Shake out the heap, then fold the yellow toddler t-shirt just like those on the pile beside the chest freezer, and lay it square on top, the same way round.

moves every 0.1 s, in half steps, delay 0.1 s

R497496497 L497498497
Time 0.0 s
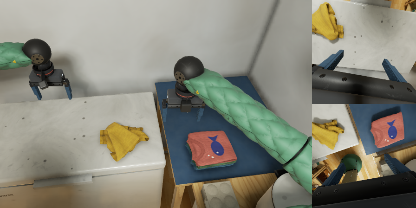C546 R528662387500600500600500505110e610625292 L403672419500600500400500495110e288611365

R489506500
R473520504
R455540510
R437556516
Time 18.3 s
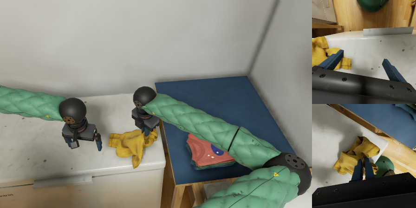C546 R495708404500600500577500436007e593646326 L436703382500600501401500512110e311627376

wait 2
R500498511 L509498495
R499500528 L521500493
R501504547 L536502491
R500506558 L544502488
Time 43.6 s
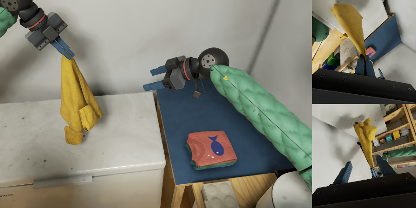C546 R498627399417550523474500404070e612625283 L434615411546588506564462567003e311638376

hold
L497496497
hold
hold
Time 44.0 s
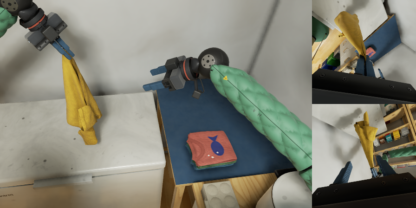C546 R498627399417550523474500404070e612625283 L434615411546588506564462567003e311638376

hold
hold
hold
hold
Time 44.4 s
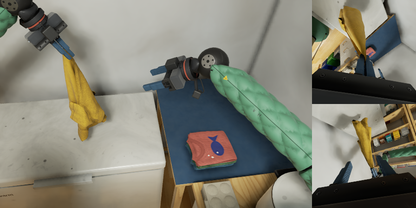C546 R498627399417550523474500404070e612625283 L434615411546588506564462567003e311638376

hold
hold
hold
hold
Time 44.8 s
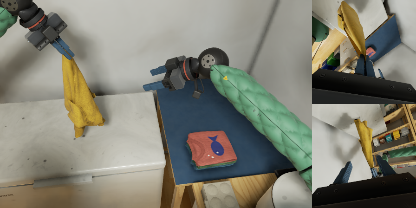C546 R498627399417550523474500404070e612625283 L434615411546588506564462567003e311638376

hold
hold
hold
hold
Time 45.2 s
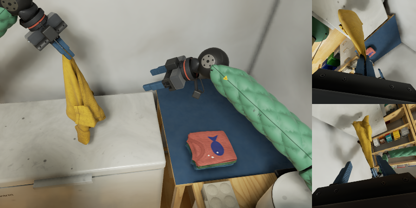C546 R498627399417550523474500404070e612625283 L434615411546588506564462567003e311638376

hold
hold
hold
hold
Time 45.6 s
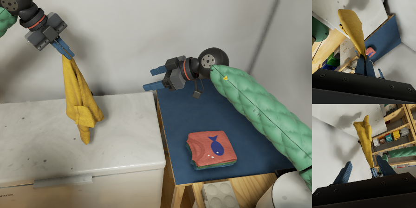C546 R498627399417550523474500404070e612625283 L434615411546588506564462567003e311638376

hold
hold
hold
hold
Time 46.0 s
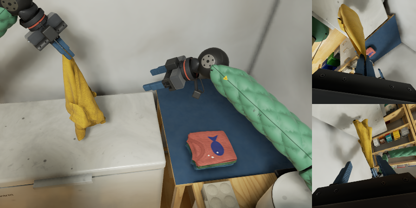C546 R498627399417550523474500404070e612625283 L434615411546588506564462567003e311638376

hold
hold
hold
hold
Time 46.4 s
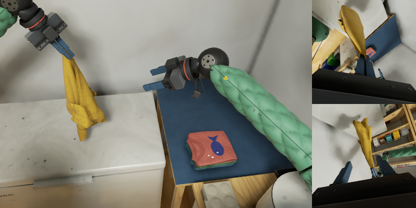C546 R498627399417550523474500404070e612625283 L434615411546588506564462567003e311638376

hold
hold
hold
hold
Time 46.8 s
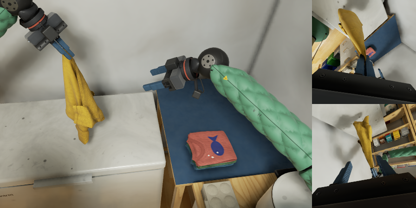C546 R498627399417550523474500404070e612625283 L434615411546588506564462567003e311638376

hold
hold
hold
hold
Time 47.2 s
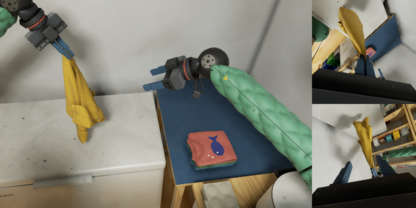C546 R498627399417550523474500404070e612625283 L434615411546588506564462567003e311638376

hold
hold
hold
hold
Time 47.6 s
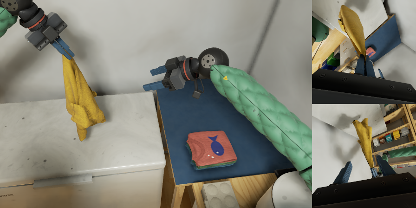C546 R498627399417550523474500404070e612625283 L434615411546588506564462567003e311638376

R486508503501500501474
R470522509501502501500
R453536517500504503500
R443546524501506504500
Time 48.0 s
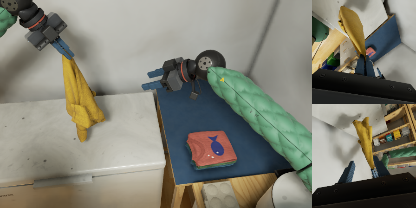C546 R493631401416549524473500404044e611626288 L434615411546588506564462567003e311638376

R439552526503506503500
R437552524503506503500e483520558
R437550524501506504500e480518560
R439550523501506504500
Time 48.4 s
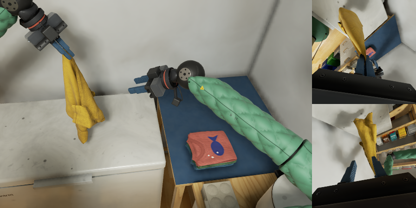C546 R482641406416547527469500405044e609629295 L434615412546588506564462567003e311638376

R437552524503504503500
R439552526503506503500
R437552527501506504500
R440552524501506504500
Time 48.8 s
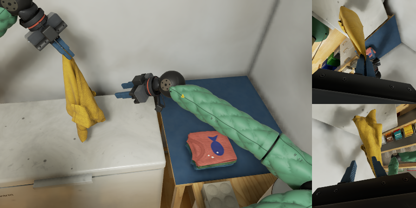C546 R467655413416544531465500406044e603636309 L434615411546588506564462567003e311638376

R452540519
R464526512501504501500
R482512504
hold
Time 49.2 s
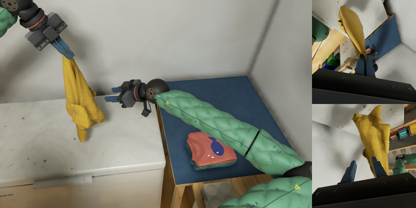C546 R459663417416542534463500407044e600639315 L434615412546588506564462567003e311638376

hold
R497496497
hold
hold
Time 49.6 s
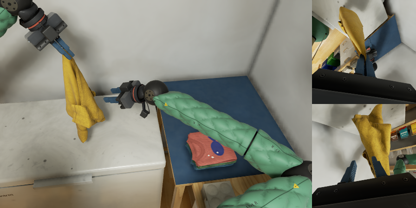C546 R458663417416542534462500407044e600639316 L434615411546588507564462567003e311638376

hold
hold
hold
hold
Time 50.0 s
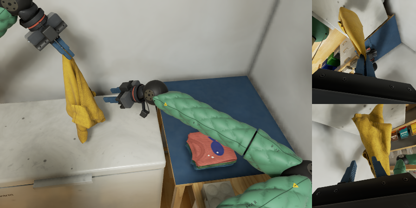C546 R458663417416542534462500407044e600639316 L434615411546588506564462567003e311638376

hold
hold
hold
hold
hold
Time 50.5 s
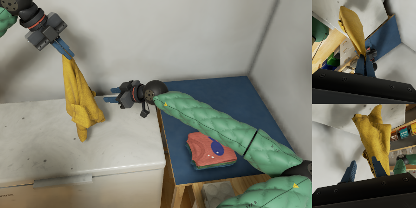C546 R458663417416542534462500407044e600639316 L434615411546588506564462567003e311638376

R493496498500500500496
R473500512
R451502527
R441504534
R446504530e461510563
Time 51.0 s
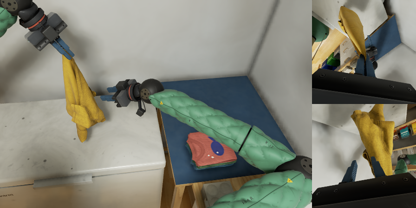C546 R451664421416542534462500407040e595641325 L434615411546588507564462567003e311638376

R467500515e478502538
Re487506518
hold
hold
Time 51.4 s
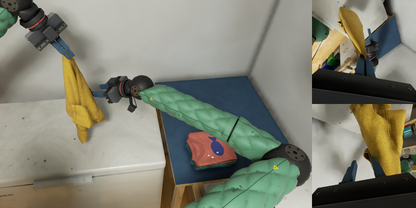C546 R446665425416542534462500407040e592640329 L434615412547588506564462567003e311638376

R497498497
hold
hold
hold
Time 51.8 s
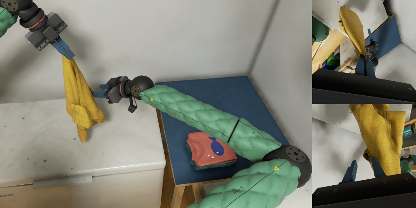C546 R446665425416542534462500407040e592641329 L434615411546588506564462567003e311638376

hold
hold
hold
hold
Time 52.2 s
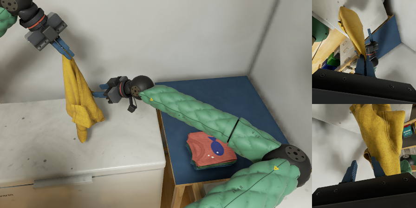C546 R446665424416542534462500407040e592641329 L434615411546588506564462567003e311638376

hold
hold
hold
hold
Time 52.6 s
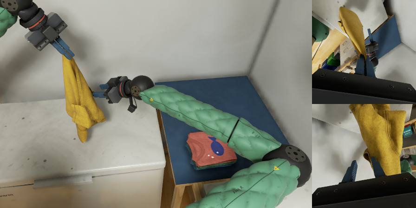C546 R446665425416542534462500407040e592641329 L434615411546588506564462567003e311638376

hold
hold
hold
hold
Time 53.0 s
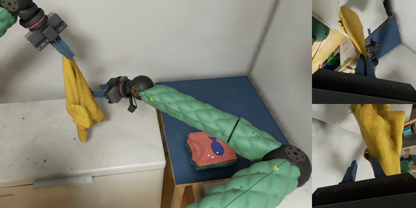C546 R446665424416542534462500407040e592641329 L434615411546588506564462567003e311638376

hold
hold
hold
hold
hold
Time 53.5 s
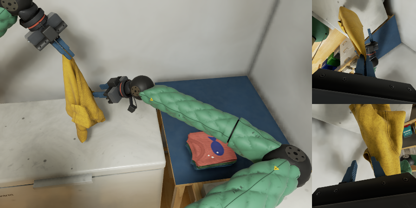C546 R446665425416542534462500407040e592641329 L434615411546588506564462567003e311638376

hold
R487502498
R480508500501500499500
R476510504
R477508505
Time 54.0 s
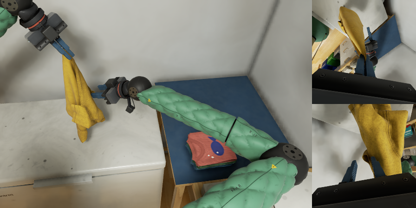C546 R443666425416542534462500407040e591641330 L434615411546588506564462567003e311638376

R479508509
R481508515
R484506518
R487504515
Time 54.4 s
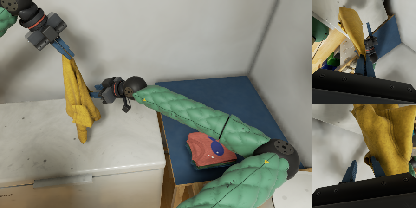C546 R439669428416542534462500407040e588643334 L434615411546588506564462567003e311638376

R490502507
R494498500
hold
hold
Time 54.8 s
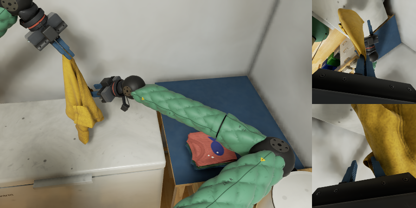C546 R438670430416542534462500407040e586643337 L434615411546588506564462567003e311638376

hold
hold
hold
hold
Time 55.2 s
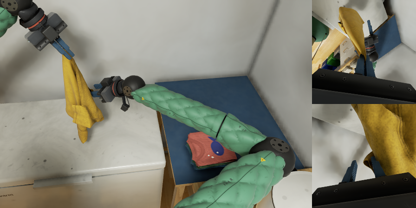C546 R438670430416542534462500407040e586643337 L434615411546588506564462567003e311638376

hold
hold
hold
hold
